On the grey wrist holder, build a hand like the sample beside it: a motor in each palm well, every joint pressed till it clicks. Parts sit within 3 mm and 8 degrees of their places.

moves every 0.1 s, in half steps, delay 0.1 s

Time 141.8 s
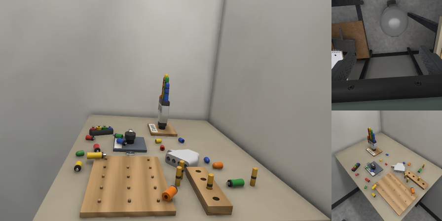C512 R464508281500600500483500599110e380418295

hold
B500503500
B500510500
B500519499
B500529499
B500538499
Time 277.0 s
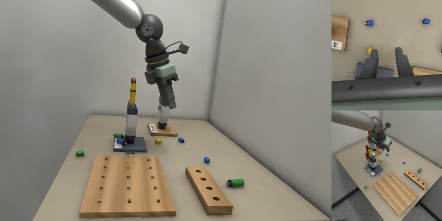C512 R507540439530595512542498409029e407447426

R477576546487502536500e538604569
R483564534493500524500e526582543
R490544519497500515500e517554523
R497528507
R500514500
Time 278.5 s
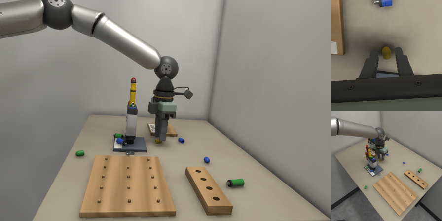C512 R502570450501600501540500408029e418477444

R500506500
R500502500
hold
R500500500500500500471
R500500500
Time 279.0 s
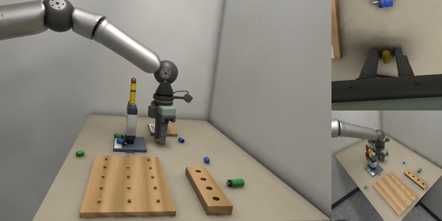C512 R502572450501600501540500408029e418478445

hold
hold
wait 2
R500490500
R500476500
R498458500500498500500
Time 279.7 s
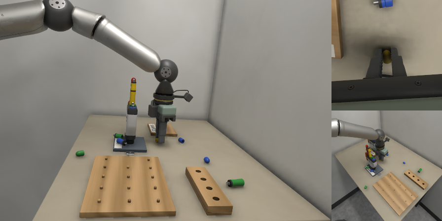C512 R502569450501600501540500408014e418477444

R498442500502498500500
R496424499509494496500
R493410497518486490500
R489402496528480486500
R485400497535476482500
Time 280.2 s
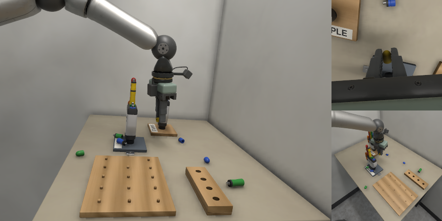C512 R500547450507599514550509414014e411459439

R483398496538474479500
R481400496538472479500
R481406496541470481500
R481412496543470480500
R478420495544470478500
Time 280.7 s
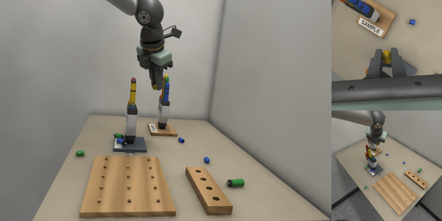C512 R495520449516583553574526437014e401438418

R476430495544468476500
R474446495546468475500
R474460493546466477500
R474472492546466477500
R471486490546468477500
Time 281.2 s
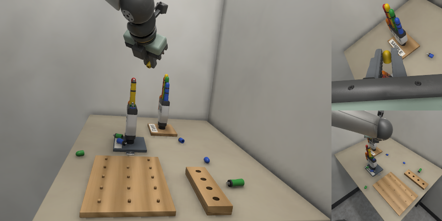C512 R488506447510549587594525476014e402436403

R471500488546468477500
R471510488546468475500
R470518486544468476500
R472524486540470479500
R479526490531478485500
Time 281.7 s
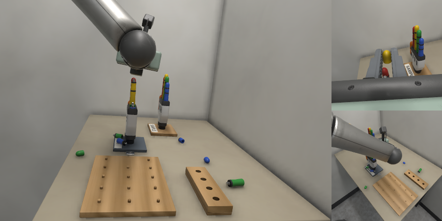C512 R480508444490512599599508509014e412446394

R486526493521486491500
R491522498509492496500
R498518500
hold
R500504500
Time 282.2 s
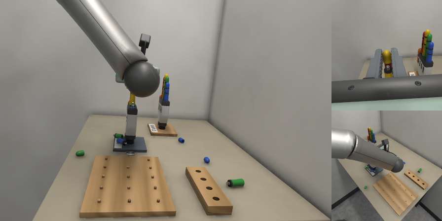C512 R478514443481499598598500519014e420456390

hold
hold
R500506500
R500512500
R500514500
R500512500
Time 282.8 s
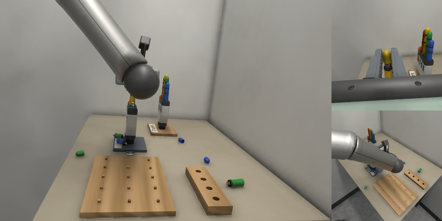C512 R478516443481500598598501519014e421457390

R500514500
R500520500
R500526500
R502530500
hold
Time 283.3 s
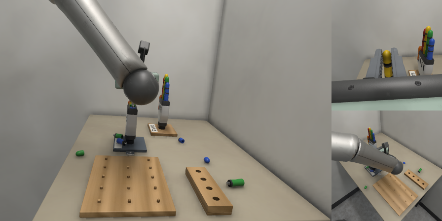C512 R477518443481498598598500519014e422459390

hold
R502510500494500499500
R500500500
R500498500
hold
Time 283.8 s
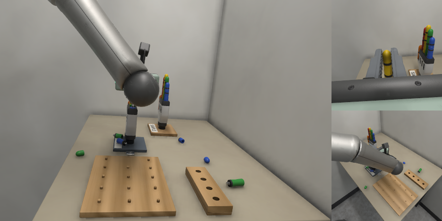C512 R478518443481498598598500519014e422459390

hold
R500498500500500500510
R500498500500500500508
R500498500
hold
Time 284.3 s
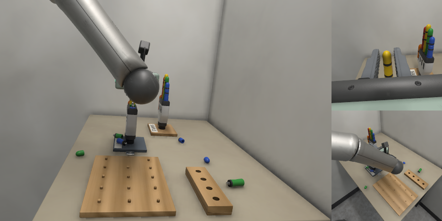C512 R478518443481500598598500519022e421458390

hold
hold
R500488500
R502476500500502500500
R509472494498506502500
R519478485495510503500
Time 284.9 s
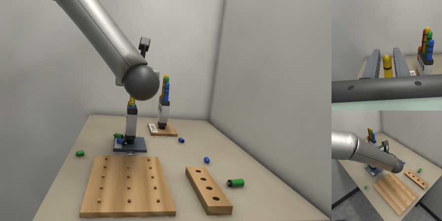C512 R478515443481500598598500519022e420456390

R542502468489524507500
R563528453482536510509
R577546440478544513500
R582552435478548513500
R581556433476548513500
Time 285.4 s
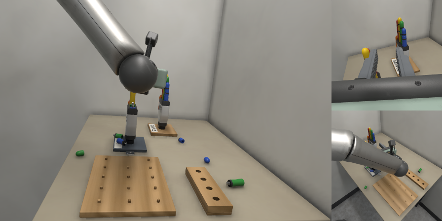C512 R494520431511514598599509487031e419454387

R583558430476548513500
R583560430476550513500
R580560429476550513500
R579562429476548513500
R579564429476548513500
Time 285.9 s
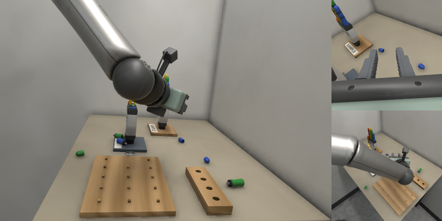C512 R514534413546536581583514447031e420456387

R579564429476548513500
R576564426476548513500
R572564429476548513500
R567560432476546511500
R556550449481536508500
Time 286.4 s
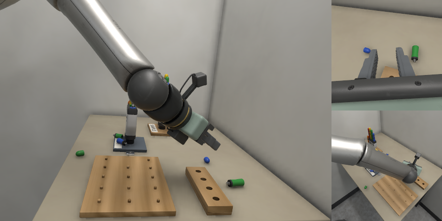C512 R537553391570559540546506412031e427468394

R544540466487524507500
R527528484493512504500
R514516497
R505508503
hold
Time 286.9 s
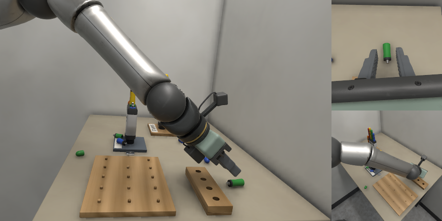C512 R545561385572565525532500405031e431475396

hold
hold
R509512504
R520526508
R525534509
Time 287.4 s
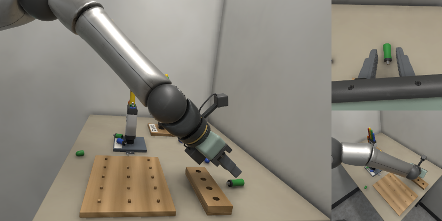C512 R547563386572565524532500405031e432479396

R522530507
R515522505
R509514504
R504506501
hold
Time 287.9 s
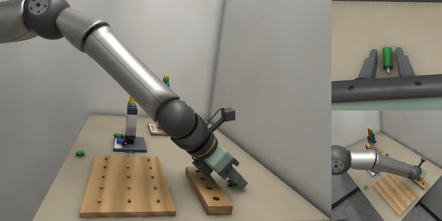C512 R551569387572565524532500405031e434486396

hold
R500498500500500500469
hold
hold
hold
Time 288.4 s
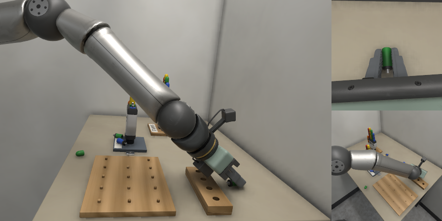C512 R551570387572565524532500405016e434486396

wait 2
R500490500
R498478500502502500500
R489468507503506505500
R479464515505510515500
R459462528512518528500
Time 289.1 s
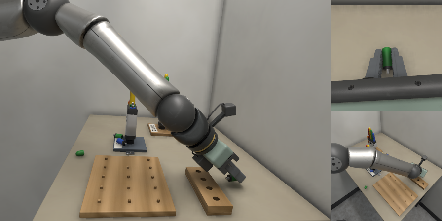C512 R550564388571566524529503404015e432480400

R441466538516526537500
R430466544518532543500
R425464548519534547500
R423464548519534549500
R423464548519534549500
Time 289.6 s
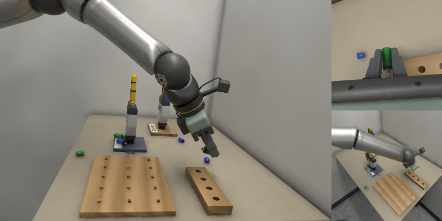C512 R534555398551584520502522403015e426469414

R423464550519534549500
R423466550521534549500
R423466552521534547500
R421466552521534549500
R422466554521532549500
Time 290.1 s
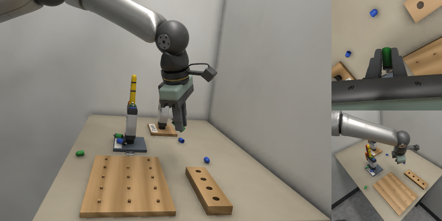C512 R513545412518595526458531415015e420463424

R424464554521532549500
R422464556521534549500
R424464556521534549500
R426466555521532547500
R432468552522530544500
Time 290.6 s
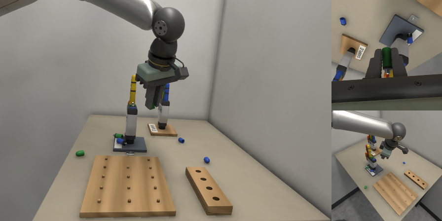C512 R490534428484588545419515443015e415456426

R446480543518524535500
R463494529511516524500
R481506516505508513500
R495512505
R500510500
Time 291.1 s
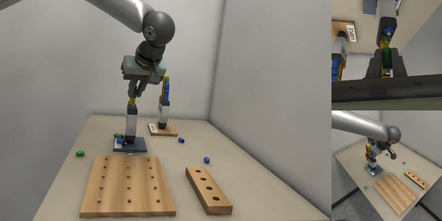C512 R479531436473577558409500458015e414454426

hold
hold
R500508500502500500500
R500514500
R500514500
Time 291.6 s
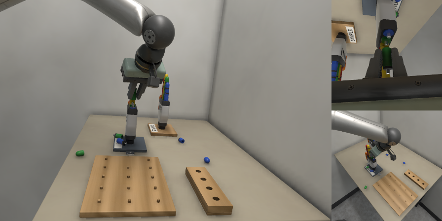C512 R479533436473577558409500458015e414455426

R500512500
R500516498
R500520500
R500520500
R500530500
